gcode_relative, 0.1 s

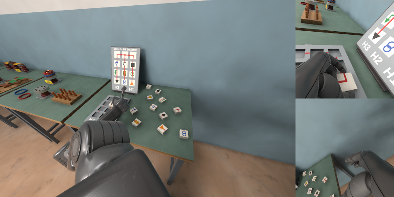R 459 -61 373, -22 87 -45, 97 14 -20, 96, tips 15 -12 123, 21 106 124, 4 106 125, -13 107 122, -28 104 102. L 197 695 34, 59 50 -64, 65 -76 0, 27, tips 14 -17 124, 15 -75 125, 7 -45 63, -10 -43 56, -22 -42 51. Base. Head 57 39. Camera 55 73 546, 40 65 -64, 84 -54 -3

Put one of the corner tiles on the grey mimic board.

T2 G91 G1 X3.1 Y-0.7 Z7.1 A-0.3 B0.1 C-0.3 S31.2
T2 M100 (thumb) -0.1 2.1 0.1
T2 M100 (index) -0.1 -3.0 0.0
T2 M100 (middle) 0.0 0.0 1.0
